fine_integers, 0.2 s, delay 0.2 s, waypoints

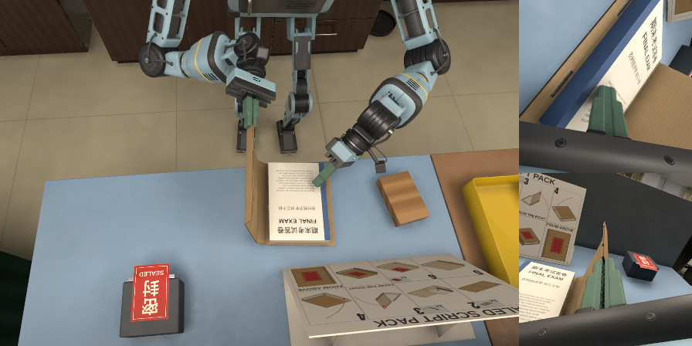R 543 -105 191, 100 -3 0, -2 -87 50, 2. L 624 70 42, 46 -59 -66, 41 -52 75, 0. Base. Camera 983 -119 882, -42 4 -91, 2 100 3
54325,-10455,19102,19296,4819,19064,173,62368,7001,4162,21867,7599,3404,0,0,0,0

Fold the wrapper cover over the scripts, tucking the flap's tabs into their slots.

54411,-6956,19102,17355,7371,17200,0,62377,7018,3558,22056,7533,3240,7,24,3,2
